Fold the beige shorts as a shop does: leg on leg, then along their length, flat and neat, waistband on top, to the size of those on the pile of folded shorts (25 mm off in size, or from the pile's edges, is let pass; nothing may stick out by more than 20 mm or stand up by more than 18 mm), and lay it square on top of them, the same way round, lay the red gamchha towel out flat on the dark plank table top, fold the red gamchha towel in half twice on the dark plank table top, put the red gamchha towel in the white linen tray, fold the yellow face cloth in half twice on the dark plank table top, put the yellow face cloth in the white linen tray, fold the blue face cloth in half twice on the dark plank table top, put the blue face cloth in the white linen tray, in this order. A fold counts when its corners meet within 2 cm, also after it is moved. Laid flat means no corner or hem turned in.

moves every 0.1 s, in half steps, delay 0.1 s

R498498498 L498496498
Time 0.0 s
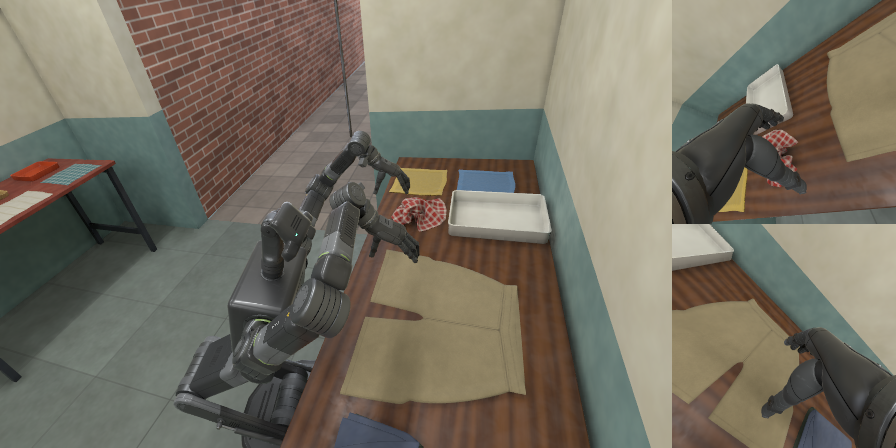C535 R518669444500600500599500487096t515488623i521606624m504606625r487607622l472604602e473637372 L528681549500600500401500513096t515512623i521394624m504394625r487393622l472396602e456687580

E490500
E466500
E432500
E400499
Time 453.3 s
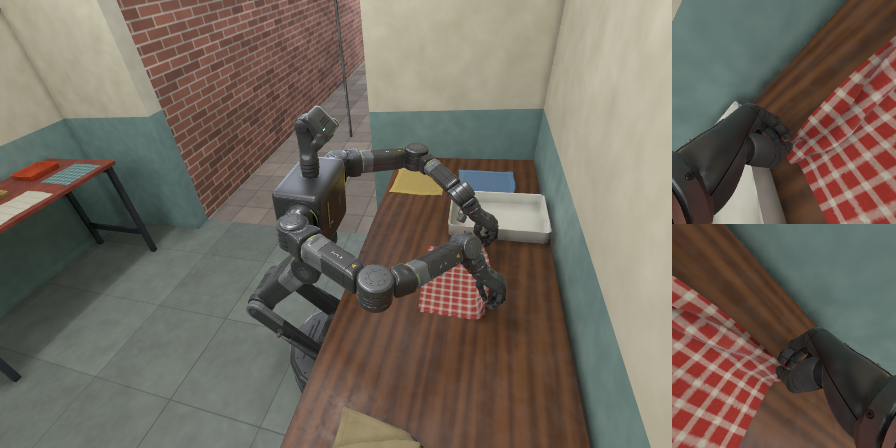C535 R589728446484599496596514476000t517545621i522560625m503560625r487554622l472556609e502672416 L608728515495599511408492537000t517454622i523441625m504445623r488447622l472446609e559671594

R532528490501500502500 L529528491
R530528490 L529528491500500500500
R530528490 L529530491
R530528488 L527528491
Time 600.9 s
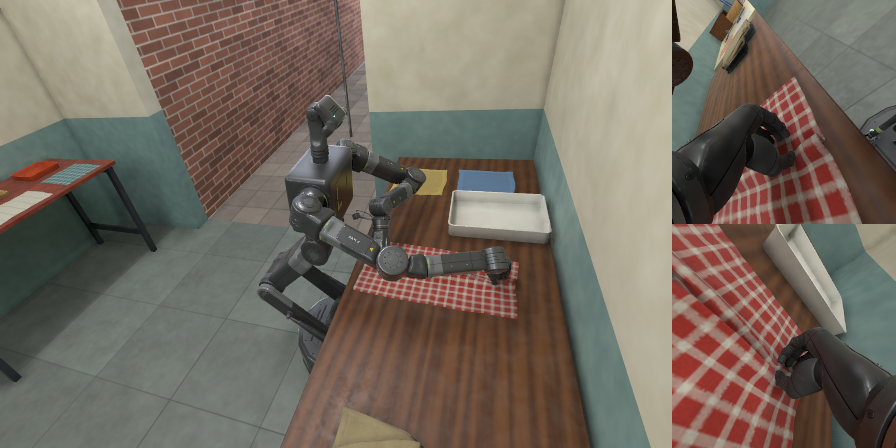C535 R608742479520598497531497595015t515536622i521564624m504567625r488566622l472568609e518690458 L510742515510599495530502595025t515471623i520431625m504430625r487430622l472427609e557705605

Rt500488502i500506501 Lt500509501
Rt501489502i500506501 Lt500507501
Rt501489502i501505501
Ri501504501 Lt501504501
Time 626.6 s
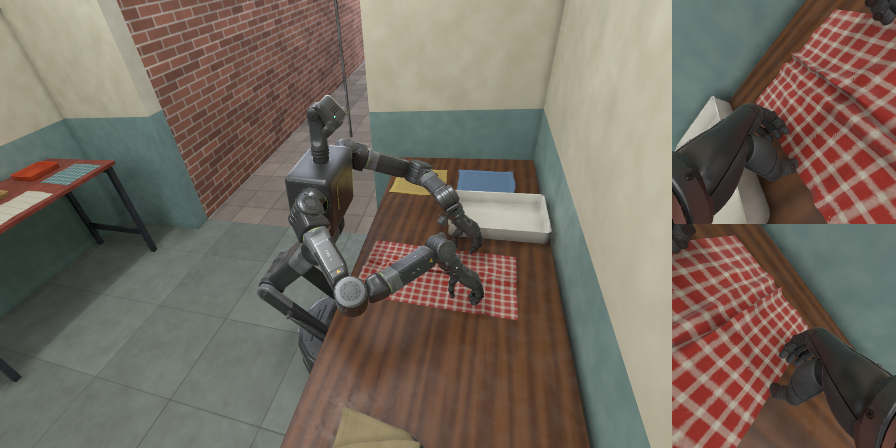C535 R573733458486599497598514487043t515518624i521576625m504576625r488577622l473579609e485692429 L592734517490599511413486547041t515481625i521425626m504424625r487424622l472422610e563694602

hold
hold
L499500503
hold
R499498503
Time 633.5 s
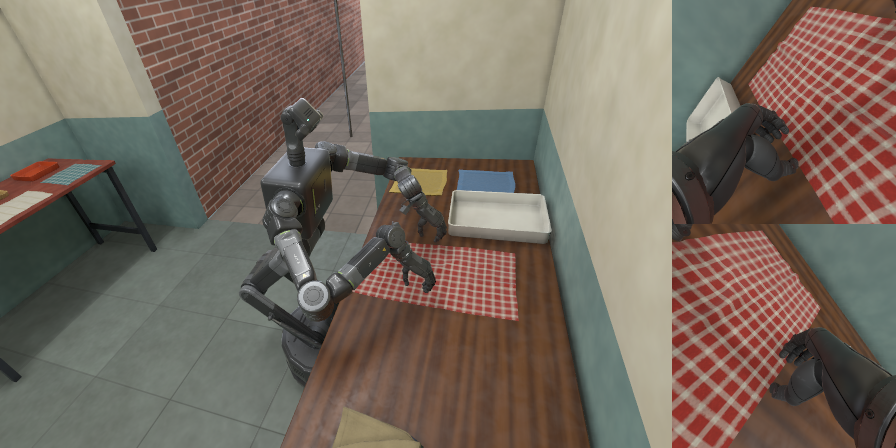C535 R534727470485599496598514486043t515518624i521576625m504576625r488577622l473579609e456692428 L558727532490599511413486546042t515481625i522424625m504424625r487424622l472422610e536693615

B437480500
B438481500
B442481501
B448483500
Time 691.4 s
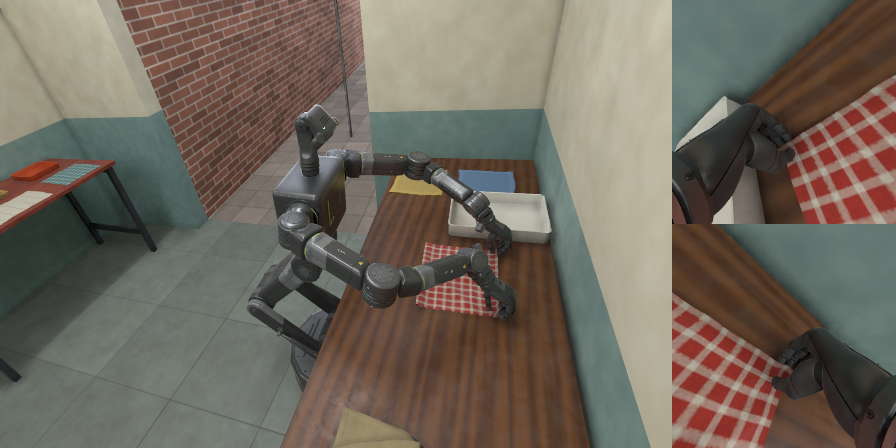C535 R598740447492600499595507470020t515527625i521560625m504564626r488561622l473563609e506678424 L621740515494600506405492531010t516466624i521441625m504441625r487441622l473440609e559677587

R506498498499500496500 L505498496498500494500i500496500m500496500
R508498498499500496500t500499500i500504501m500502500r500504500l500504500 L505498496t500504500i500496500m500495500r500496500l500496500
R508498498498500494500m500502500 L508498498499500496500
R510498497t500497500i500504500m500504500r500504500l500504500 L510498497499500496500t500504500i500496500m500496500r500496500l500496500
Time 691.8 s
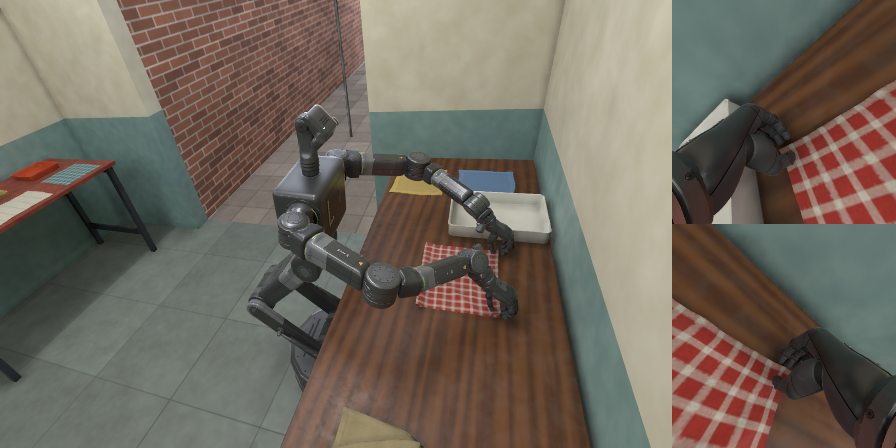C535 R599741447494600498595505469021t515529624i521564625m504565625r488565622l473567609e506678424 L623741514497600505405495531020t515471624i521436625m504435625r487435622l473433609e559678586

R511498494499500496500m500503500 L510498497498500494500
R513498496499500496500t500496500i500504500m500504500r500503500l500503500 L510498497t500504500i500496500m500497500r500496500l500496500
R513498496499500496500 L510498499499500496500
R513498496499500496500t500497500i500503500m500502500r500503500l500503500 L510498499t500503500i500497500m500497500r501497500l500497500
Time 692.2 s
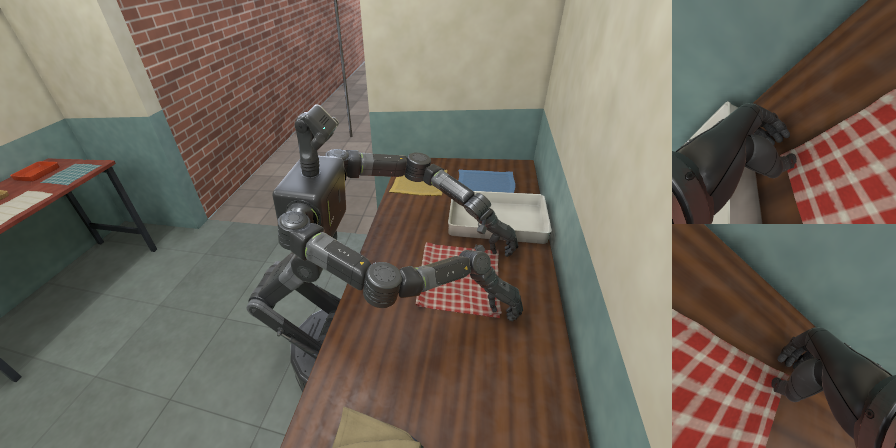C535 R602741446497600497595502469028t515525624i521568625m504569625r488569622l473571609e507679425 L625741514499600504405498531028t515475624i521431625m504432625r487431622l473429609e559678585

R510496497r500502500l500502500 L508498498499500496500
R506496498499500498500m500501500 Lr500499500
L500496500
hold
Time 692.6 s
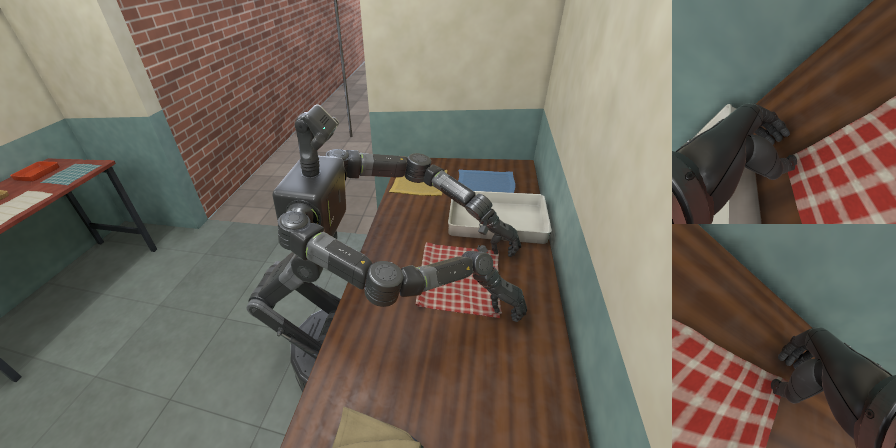C535 R604741445498600496595500469032t515523624i521571625m504570625r488571622l473573609e508679427 L627741513501600503405500531032t515477624i521429625m504429625r488429622l473427609e559679584

R499498503
L498498501
hold
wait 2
R496480501e501486497 L496482501
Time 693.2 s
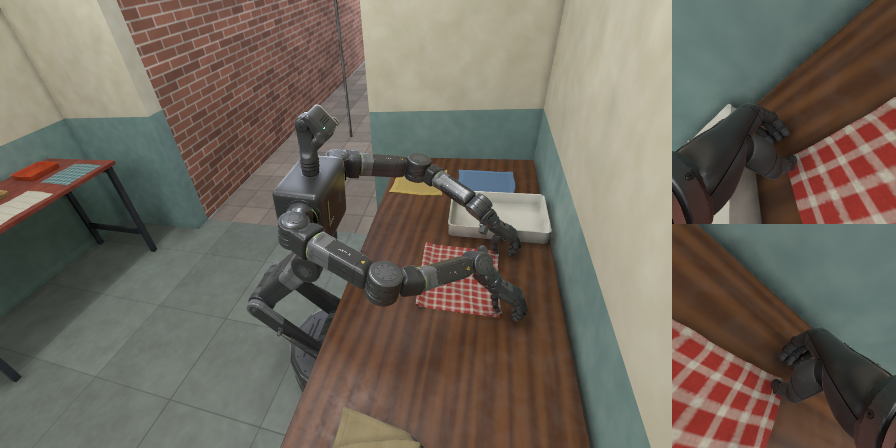C535 R604741445499600496595500469032t515523624i521571625m504571625r488571622l473573609e508679427 L627741513501600503405500531032t515477624i521429625m504429625r487429622l473427609e559679584

R496464501e500478494 L496466501
R494456500 L492454502e504474507
R490464501500496500500t500499500 L487458504t500501500r500499500l500499500
R486472502500490500500 L477466505503498501500
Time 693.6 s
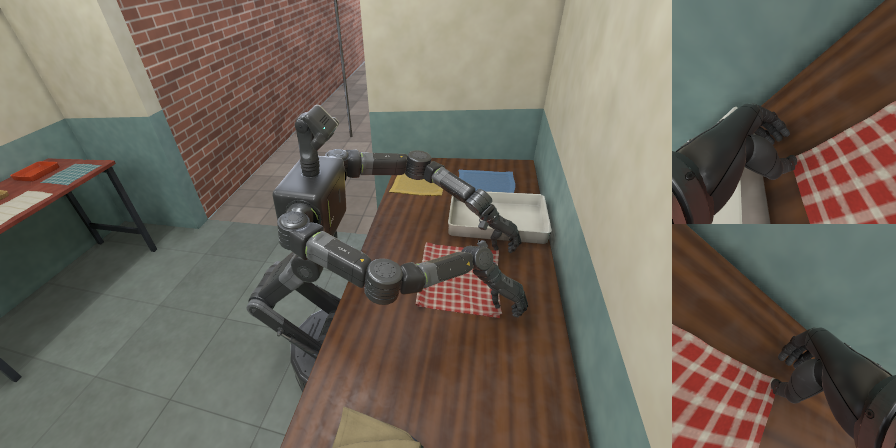C535 R604735445499600496595500470033t515523624i521571625m504571625r488571622l473573609e508676426 L626735513501600503405500531032t515477624i521429625m504429625r487429622l473427609e559676585

R484480501499484503500t500499500i500501500m500501500r500501500l500501500 L466474505503496501500t500501500i500499500m500499500
R481484500499478503500 L456478506503494501500
R479484500499474503500t500498500i500502500m500502500r500502500l500502500 L448478508501492502500t500502500i500499500m500499500r500499500l500499500
R477488501501470502500i500501500m500501500r500501500 L442482508501492504500m500499500
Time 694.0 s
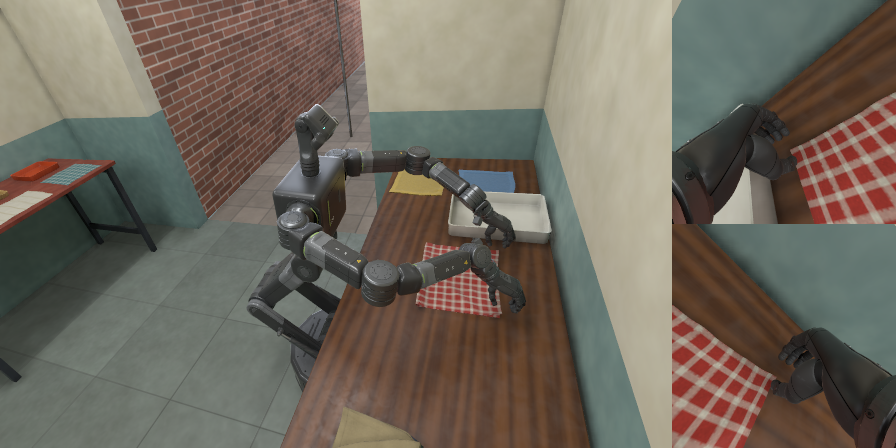C535 R601732445498600496598501481034t515522624i521572625m504572625r488572622l473574609e505674422 L620730514500600505404499528034t515478624i521428625m504428625r487428622l473426609e559673589

R475490502501468502500i500501500m500501500r500501500 L438484509501492504500i500499500m500498500r500498500l500498500e499488523
R477492501499466503500i500501500m500501500l500501500 L436490510503492503500m500499500
R477494501499466504500t501499500r500501500l500501500 L435492512504490505500t501501500i500499500m500499500
R480494502499468504500 L437492512502490506500i500499500
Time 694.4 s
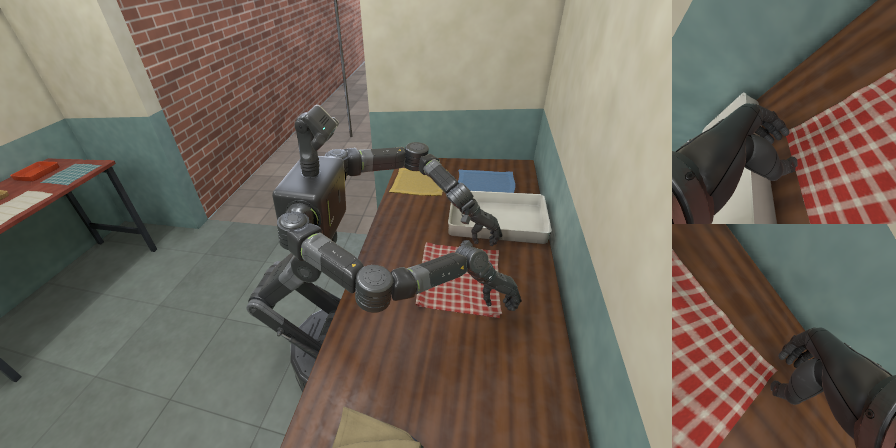C535 R597730445497600494600503503037t514521624i521573625m504573625r487573622l473575609e501673418 L607728516498600506403497522037t514479624i521427625m504427625r487426622l473424609e559671594

R480496504499470504500t500499500i500501500m500501500r500501500l500501500 L439494511501490504500t500501500i500499500m500499500l500499500
R483496507499472503500t500499500 L440498511501490504500
R485498505499474503500t500499500r500501500l500501500 L442500510501490504500t500501500i500499500r500499500e499496509
R485500505499474504500 L443500512501490504500
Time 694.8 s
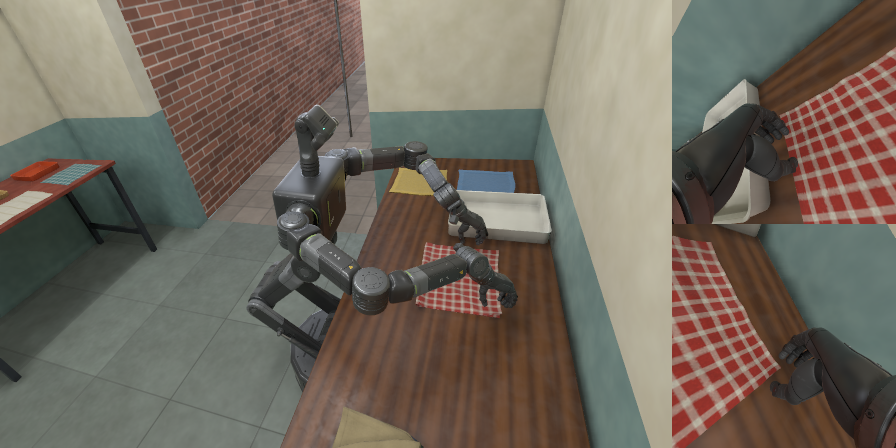C535 R593730446496600493597505523039t515520624i521574625m504574625r487574622l473576609e499673416 L596727518495600506401494515039t515480624i521426625m504426625r487426622l473423609e558671597

R485500505499474504500t500499500i500501500m500501500l500501500 L441500513501490504500t500501500m500499500l500499500
R485500507499476503500e500498500 L441502513501488504500
R485500507499476503500e500498500 L439504513501488504500
R487500506499474503500e503500501 L437506514501486504500
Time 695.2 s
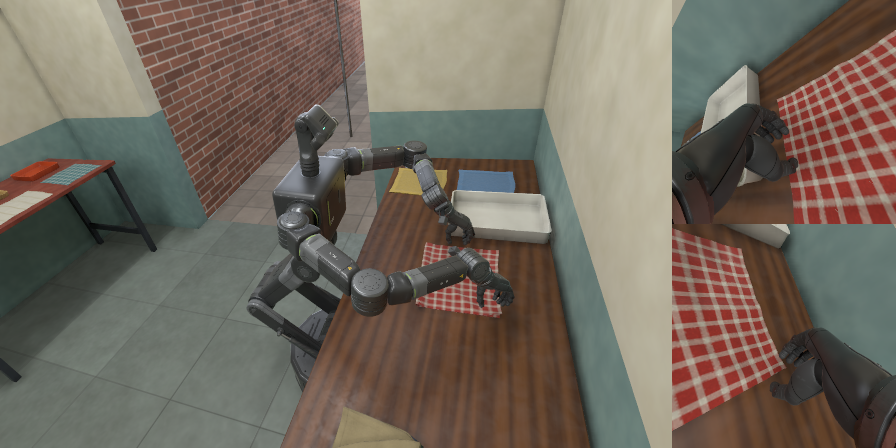C535 R591730447495600491591508540041t515519624i521575625m504575625r487575622l473577609e498674415 L584728521493600506401492508040t515481624i521426625m504425625r487425622l473423609e558671599

R487502504499474504500t500499500r500501500 L438508516500486506500t500501500i500499500r500499500
R487504506499474504500 L437508514500486506500
R488504508497474503500i500501500m500501500l500501500 L438508516499486504500m500499500l500499500
R488506508497474503500 L435512514499486504500
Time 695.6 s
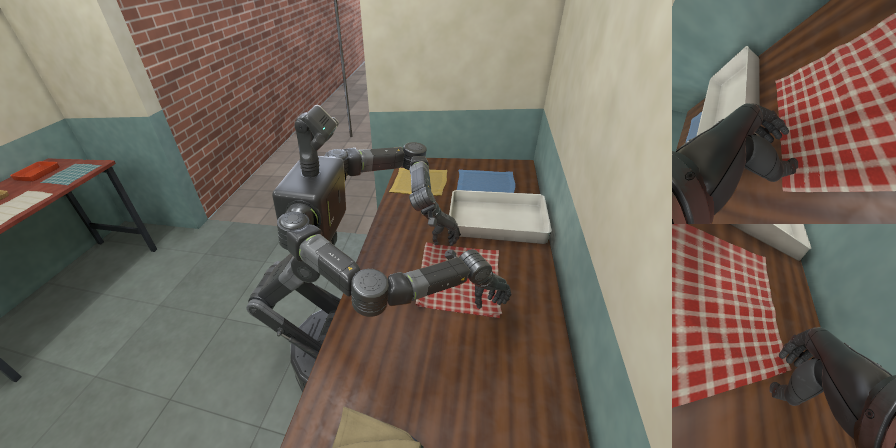C535 R588731448494599490583510555042t515518624i521575625m504575625r487576622l473577609e498674415 L572730523489599505401489498041t515481624i521425625m504425625r487424622l473423609e558673600

R489506506497476503500 L438514516499486504500e499512496
R491506505499480503500 L447512513501488504500
R493504504499484503500 L461508510501492504500
L478504505
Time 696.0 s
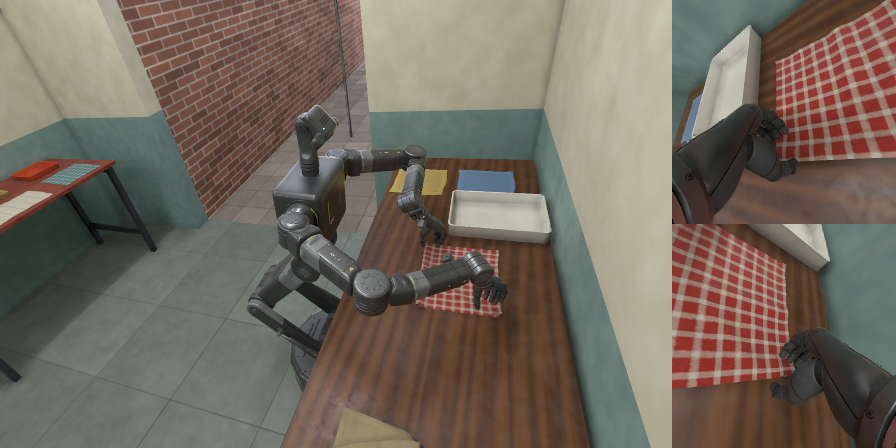C535 R587733449494599487573513567043t515518624i521576625m504576625r487576622l473578609e499675416 L561732526486599504401487489042t515482624i521425625m504424625r487424622l473422609e557676599

hold
L496500501500500500500
hold
L498498501
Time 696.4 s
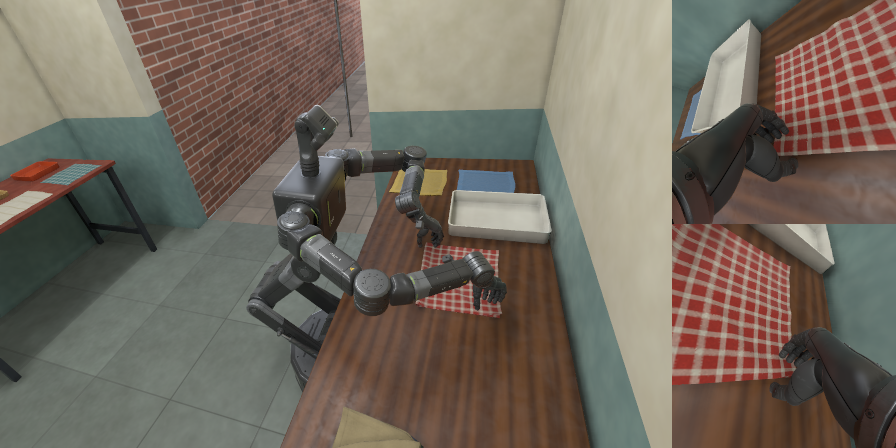C535 R586733449494599487571514569043t515518624i521576625m504576625r487576622l473578609e500676417 L559733526485599504402486488042t515482624i521425625m504424625r487424622l473422609e557677599

R498502501 L500502500
R498512501 L501510502
R498520501 L499520503
R499522503 L499522503
R501520502 L498522501500498500500
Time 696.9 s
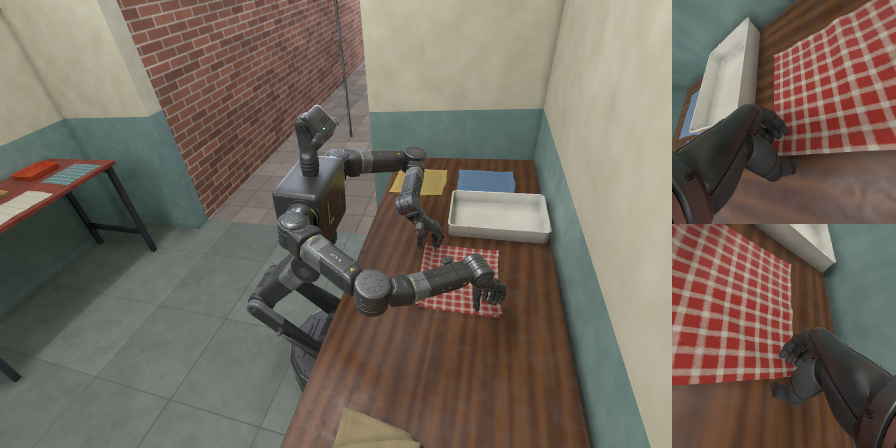C535 R586735449494599487571514569043t515518624i521576625m504576625r487576622l473578609e500677417 L559735526485599504402486488042t515482624i521425625m504424625r487424622l473422609e557678599

R499522503 L498522501
R498518501 L498518501
hold
hold
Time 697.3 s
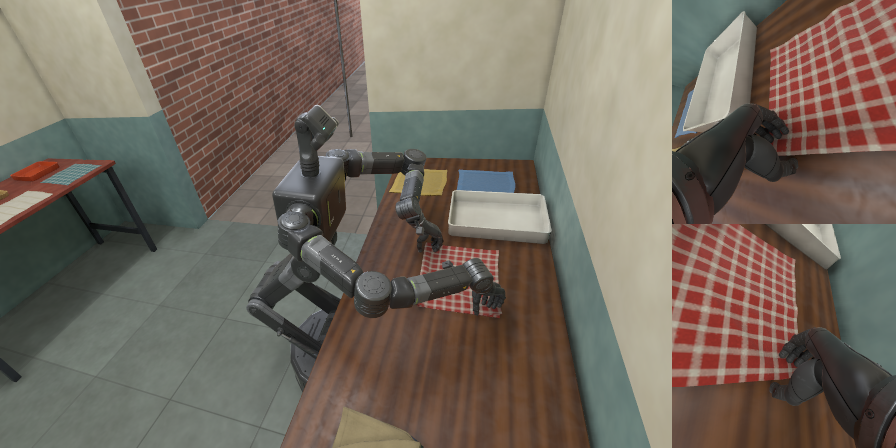C535 R586740449494599487571514569043t515518624i521576625m504576625r487576622l473578609e500679418 L559740526485599504402486488042t515482624i521425625m504424625r487424622l473422609e557681599

hold
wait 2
R498498501 L499500503
R498500501
R498502501
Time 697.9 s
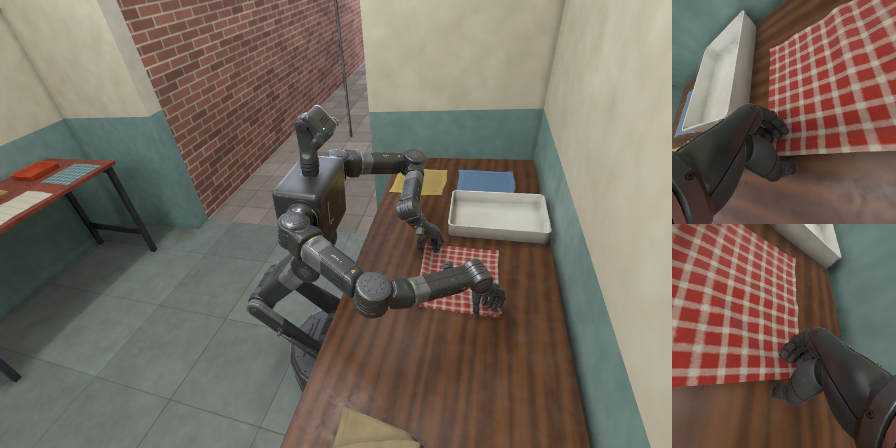C535 R587740449494599487571514569043t515518624i521576625m504576625r487576622l473578609e500679418 L559740527485599504402486487042t515482624i521425625m504424625r487424622l473422609e557681599

R498502501 L498500501
R498502501 L498502501
R497504499
hold
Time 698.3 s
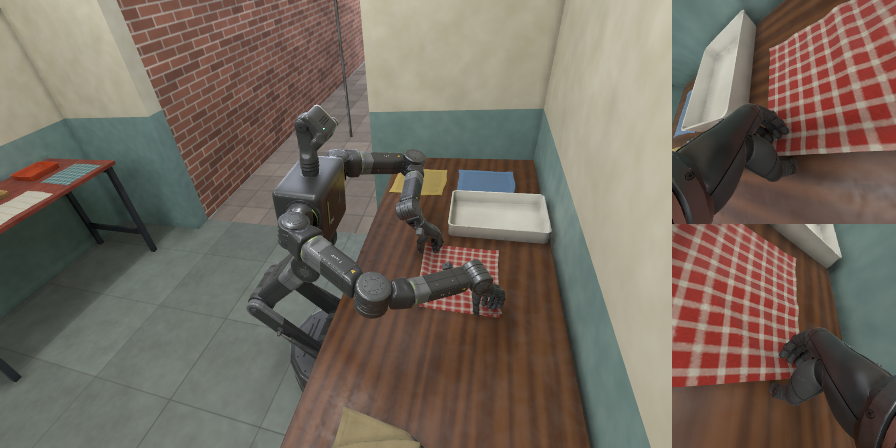C535 R587741449494599487571513569043t515518624i521576625m504576625r487576622l473578609e500680418 L559740527485599504402486487042t515482624i521425625m504424625r487424622l473422609e556681599

R497502499 L498502501
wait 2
Li500499501
hold
Li500498501
hold
R492502496497502503500i499500501 L500502500498504501500
R486502494497506503500 L503502501498508501500
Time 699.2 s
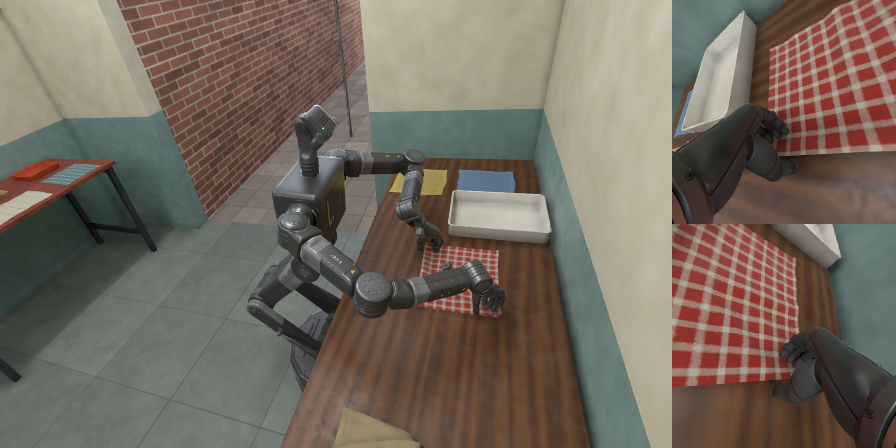C535 R587741449494599487571513569043t515518624i521576625m504576625r487576622l473578609e500680418 L559740526486599504402486488042t515482624i521425626m504424625r487424622l473422609e556681599

R478502490497512503500 L506502500500512500500
R470504486498514501500i500499500 L510502499501514502500i501496500
R465502484498518501500 L516502499501518502500
R461502483499520503500 L518502498501520502500i501495500
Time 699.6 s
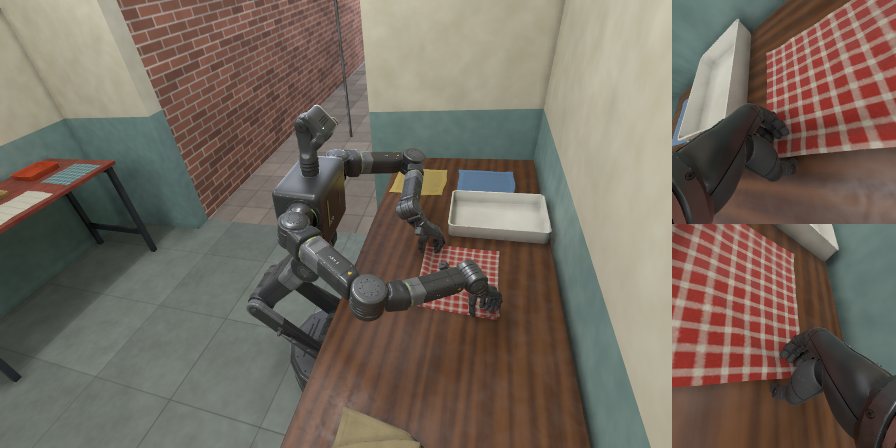C535 R583740447493599487576514563043t515518624i520577626m504576625r487576622l473578609e497679415 L561741526486599504401486496041t515482624i521427625m504424625r487424622l473422609e556680600

R457500484499520503500i501498499 L518502498500520500500
R458500486501520502500 L518502496500520500500i500494500
R458498488500522500500 L520502498500520500500i500494501
R461498489500522500500 L520504498500522500500
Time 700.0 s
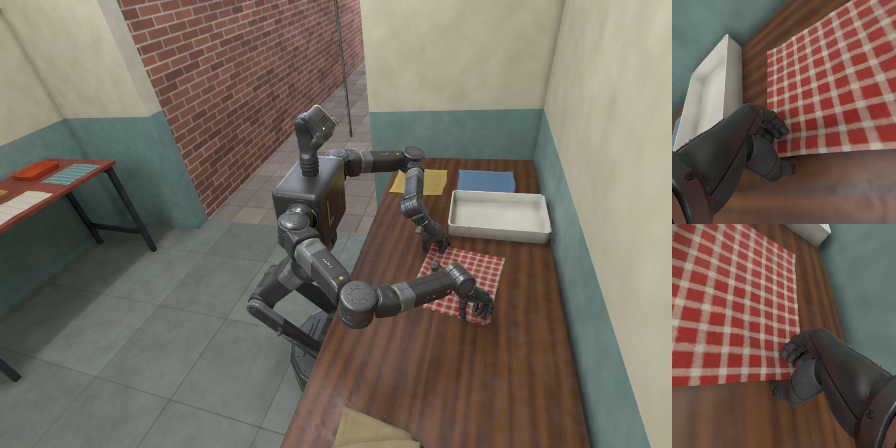C535 R575740444490599488584515552042t515518624i521575625m504576625r487576622l473578609e489678409 L565741525487599506401486509042t515482624i521425625m504424625r487424622l473422609e556679603

R462498491498520501500 L520504496500522500500
R462498493501520502500 L520504496500522500500i501494501
R463500495501520502500i500501500 L522504495501520502500
R463500495500520500500 L522504495501520502500
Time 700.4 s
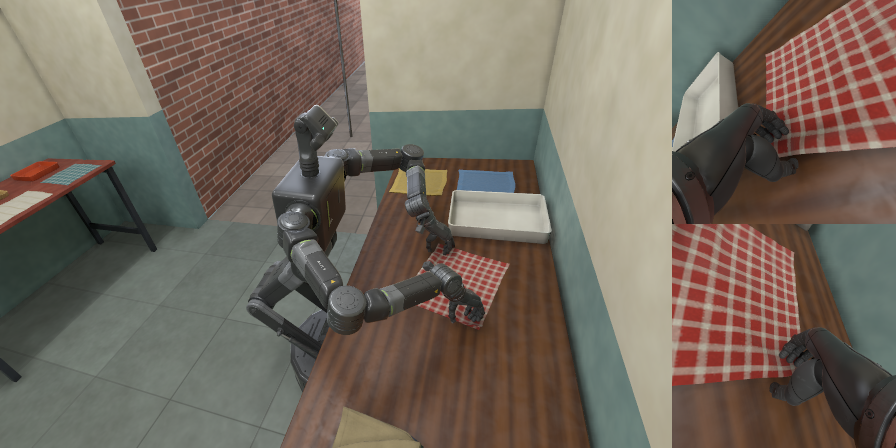C535 R567740442488599489591515539042t515518624i521575625m504576625r487576622l473578609e483677405 L569741524488599508404487523042t515482624i521425625m504424625r487424622l473422609e556678605

R461500498500520500500 L521504493501520502500
R462502500500520500500 L523504493500522500500i501493501
R465500501500520500500 L523504493500522500500
R465500503499520503500i500499501 L523504493501520502500i500493501
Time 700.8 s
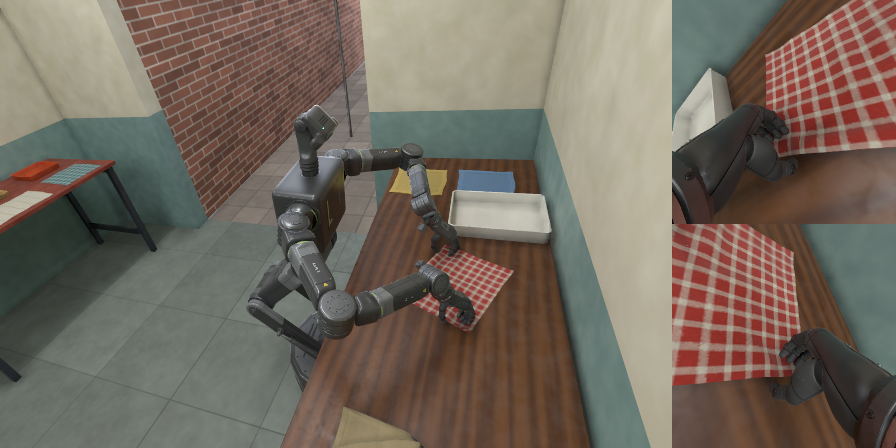C535 R561740442488599491595514526043t515518624i521576625m504576625r487576622l473578609e476677402 L573740523490599510408487537042t515482624i521425625m504424625r487424622l473422609e555677606

R465498503499520503500 L523504493501520502500
R466500505501520502500 L523504493501520502500
R466500507500520500500 L523506493500522500500
R465500509501522502500i500498500 L522504491500522500500
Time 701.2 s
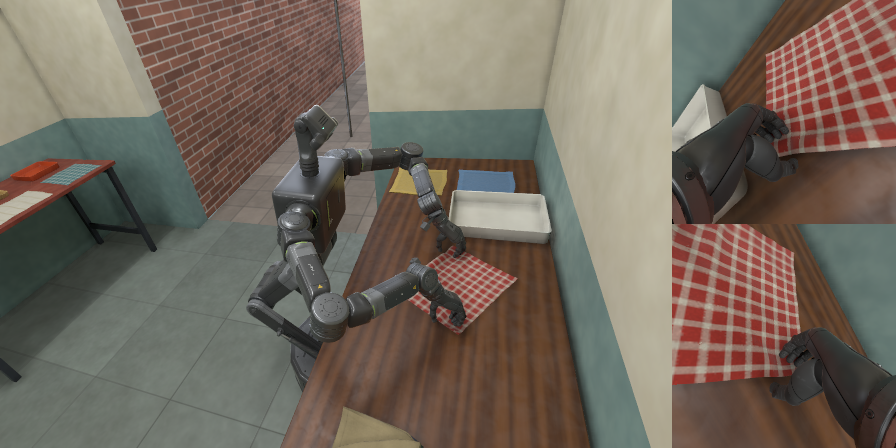C535 R554740442486599493598514513043t515518624i521576626m504576625r487576622l473578609e472677400 L578740521490599511414486549042t515482624i521424626m504424625r487424622l473422609e556676606

R468500510499520503500 L522504491501520502500
R468500512499520503500 L522506491503520501500
R471500514500520500500i500499499 L522506491503520501500
R471498515500520500500 L524504490500522500500
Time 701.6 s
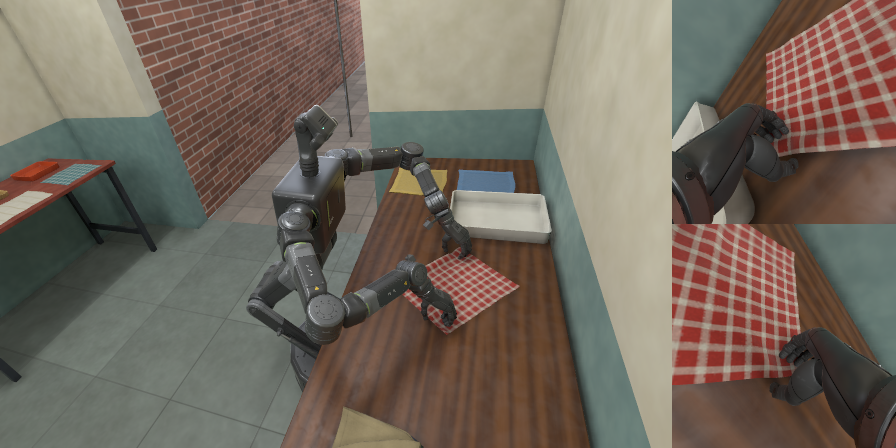C535 R548740444485599495599515499042t515518624i521575626m504576625r487576622l473578609e469678399 L582740519492599512422486560042t515482624i521424626m504424625r487424622l473422609e556676605

R472498517500520500500 L524504488500522500500
R473498519500520500500 L524504488500522500500
R475498521501520502500i500501500 L522504489503520501500i501494500
R475500521501520502500 L522504489503520501500
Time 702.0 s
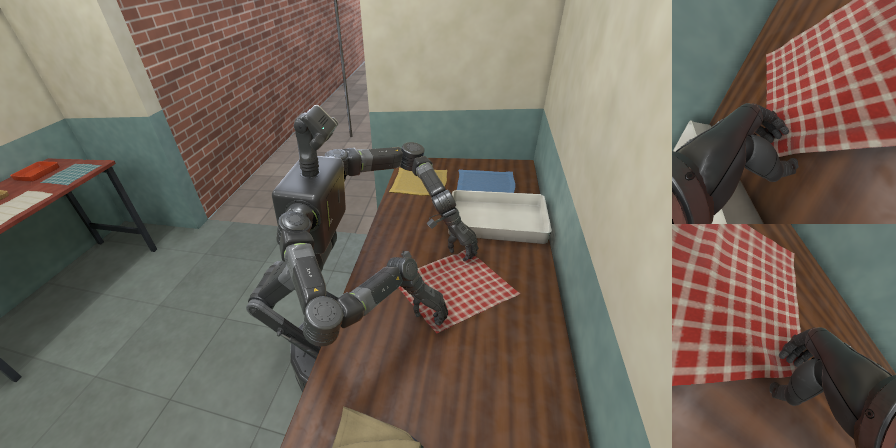C535 R542740448485599497598514485042t515518624i521575625m504576625r487576622l473578609e467679399 L587740516494599513431487571042t515482624i521424626m504424625r487424622l473422609e556675604

R476502522500520500500 L522504489500520500500
R476502524498522501500 L524502488500520500500
R477500526498520501500 L522502489500520500500
R478500528501520502500 L521502487501522502500i500495500
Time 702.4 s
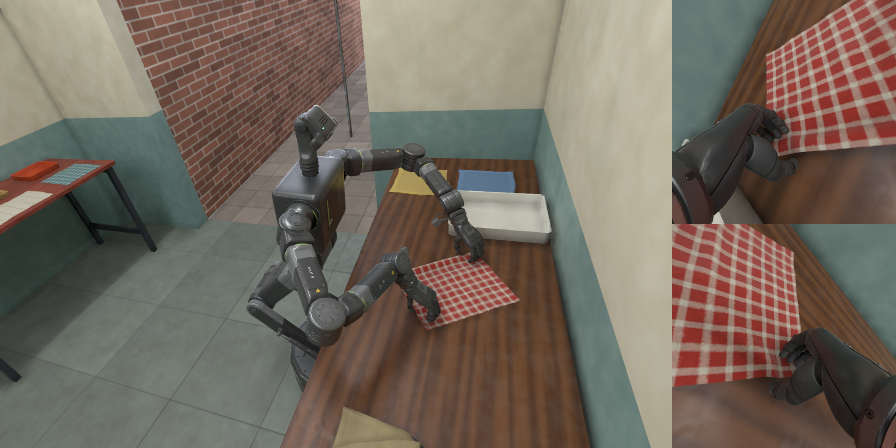C535 R538740452485599499595514471043t515518624i521576625m504576625r487576622l473578609e469681400 L592740514496599514441486580043t515482624i522423625m504424625r487424622l473422609e557675601

R478500528501520502500i500500501 L521504487500522500500
R478500530501520502500 L519504488502522499500
R481500531500520500500 L519502488502522499500i499497501
R481500533501520502500 L519502486500520500500
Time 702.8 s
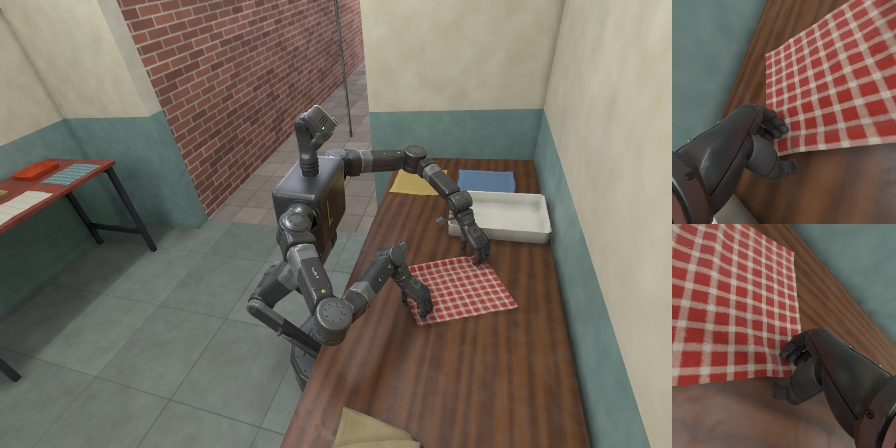C535 R534740457485599501590515458043t515518624i521577626m504576625r487576622l473578609e472683402 L596741511498599515454486588043t515482624i521423625m504424625r487424622l473422609e558676598

R483500533501520502500 L519504486500520500500
R484500535501520502500i501499500 L519504486500520500500i500497501
R484500535500520500500 L519504486502522499500
R486500536500520500500i501498499 L516504484502522499500
